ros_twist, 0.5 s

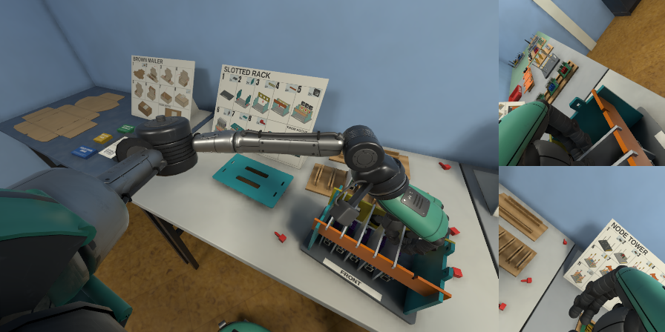R 380 -356 1129, 0 0 -100, 100 1 0, 12, tips 15 34 125, 24 60 126, 6 61 125, -10 40 66, -21 39 60. L 401 -117 918, 15 -14 -98, 23 97 -10, 0, tips 15 -41 124, 23 -54 125, 6 -54 125, -10 -43 56, -22 -41 51. Base. Head 28 37. Camera 136 41 1290, 62 37 -69, 46 -88 -6

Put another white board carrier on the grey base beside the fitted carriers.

right_twist: {linear: {x: 0.000, y: 0.000, z: 0.000}, angular: {x: 0.00, y: 0.00, z: 0.00}}
right_gripper: {position: 0.012}
right_thumb: {thumb_x: 0.000, thumb_y: 0.000, thumb_z: 0.000}
right_index: {index_x: 0.000, index_y: 0.000, index_z: 0.000}
right_middle: {middle_x: 0.000, middle_y: 0.000, middle_z: 0.000}
right_ring: {ring_x: 0.000, ring_y: 0.000, ring_z: 0.000}
right_little: {little_x: 0.000, little_y: 0.000, little_z: 0.000}
left_twist: {linear: {x: 0.000, y: 0.000, z: 0.000}, angular: {x: 0.00, y: 0.00, z: 0.00}}
left_gripper: {position: 0.011}
left_thumb: {thumb_x: -0.002, thumb_y: 0.029, thumb_z: 0.006}
left_index: {index_x: 0.001, index_y: -0.020, index_z: 0.003}
left_middle: {middle_x: 0.001, middle_y: -0.020, middle_z: 0.004}
left_ring: {ring_x: 0.000, ring_y: 0.004, ring_z: 0.008}
left_little: {little_x: -0.001, little_y: 0.002, little_z: 0.006}
cmd_vel: {linear: {x: 0.000, y: 0.000}, angular: {z: 0.000}}
head: {pan: 0.00, tilt: 0.00}
